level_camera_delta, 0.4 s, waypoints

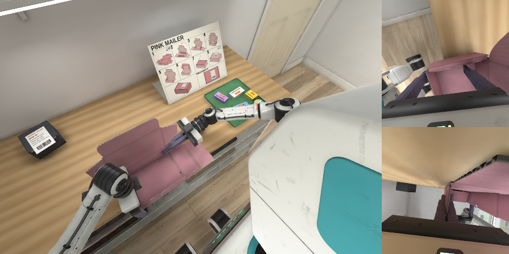R -97 699 331, -79 24 -56, 57 0 -82, 2. L -181 702 139, 2 100 2, -49 -1 87, 115. Base. Camera 744, 2 84 54, 100 -3 0

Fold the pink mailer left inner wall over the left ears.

R501502499499499500498 L493501477498533502500 B500500500
